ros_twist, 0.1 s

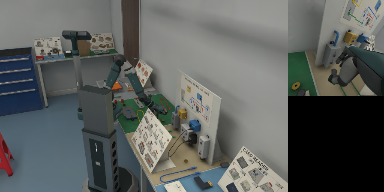R 220 -440 992, 38 -19 -90, -15 -98 14, 12, tips 17 28 106, 18 67 108, 6 44 74. Base. Camera -1511 -1055 2063, 82 37 -44, 41 -91 0

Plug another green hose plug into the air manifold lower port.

twist: {linear: {x: -0.020, y: -0.033, z: -0.106}, angular: {x: 0.00, y: -0.68, z: -0.62}}
gripper: {position: 0.012}
thumb: {thumb_x: 0.000, thumb_y: 0.000, thumb_z: 0.000}
index: {index_x: 0.000, index_y: 0.000, index_z: 0.000}
middle: {middle_x: 0.000, middle_y: 0.000, middle_z: 0.000}
cmd_vel: {linear: {x: 0.000, y: 0.000}, angular: {z: 0.00}}
